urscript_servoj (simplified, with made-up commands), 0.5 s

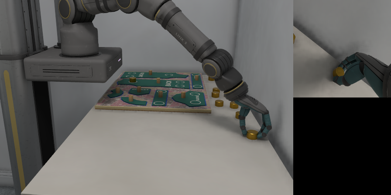R joints 35 74 11 57 14 16 -38, 622 -255 16, 0 0 -100, 99 -17 0, 26, tips 13 20 105, 18 59 106, 3 57 106. Torso joints 566. Base. Camera 423 -1047 365, -11 94 -31, 99 12 0
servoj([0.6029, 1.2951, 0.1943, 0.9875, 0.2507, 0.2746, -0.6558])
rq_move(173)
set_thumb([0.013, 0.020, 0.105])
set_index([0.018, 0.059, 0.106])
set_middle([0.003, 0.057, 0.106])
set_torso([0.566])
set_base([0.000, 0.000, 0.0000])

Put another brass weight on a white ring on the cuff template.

servoj([0.5967, 1.2262, 0.1764, 1.0371, 0.2723, 0.2927, -0.6529])
rq_move(224)
set_thumb([0.014, 0.029, 0.102])
set_index([0.018, 0.051, 0.103])
set_middle([0.003, 0.055, 0.104])
set_base([0.000, 0.000, -0.0001])
